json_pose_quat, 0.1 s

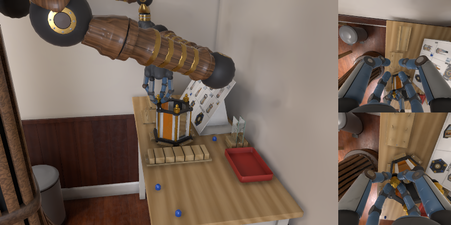R 570 78 181, -1 0 -100, 45 -89 0, 30, tips 0 -25 179, 24 0 178, -1 24 178, -24 0 178. L 678 347 300, 0 -1 -100, 92 40 0, 39, tips 0 29 179, 29 0 179, 0 -29 179, -29 0 178. Camera -122 -893 694, 55 71 -44, 80 -60 3
{"right": {"position": [0.570, 0.078, 0.181], "rotation": [0.001, -0.973, -0.230, 0.004], "gripper": 0.030, "thumb": [0.000, -0.025, 0.179], "index": [0.024, 0.000, 0.178], "middle": [-0.001, 0.024, 0.178], "ring": [-0.024, 0.000, 0.178]}, "left": {"position": [0.678, 0.347, 0.300], "rotation": [0.003, 0.548, 0.837, -0.002], "gripper": 0.039, "thumb": [0.000, 0.029, 0.179], "index": [0.029, 0.000, 0.179], "middle": [0.000, -0.029, 0.179], "ring": [-0.029, 0.000, 0.178]}}

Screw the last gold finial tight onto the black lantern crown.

{"right": {"position": [0.570, 0.078, 0.182], "rotation": [-0.001, -0.907, -0.420, 0.004], "gripper": 0.034, "thumb": [0.000, -0.027, 0.179], "index": [0.027, 0.000, 0.179], "middle": [-0.001, 0.026, 0.178], "ring": [-0.027, 0.000, 0.179]}, "left": {"thumb": [0.000, 0.030, 0.178], "index": [0.030, -0.001, 0.178], "middle": [-0.001, -0.029, 0.178], "ring": [-0.030, 0.000, 0.178]}}
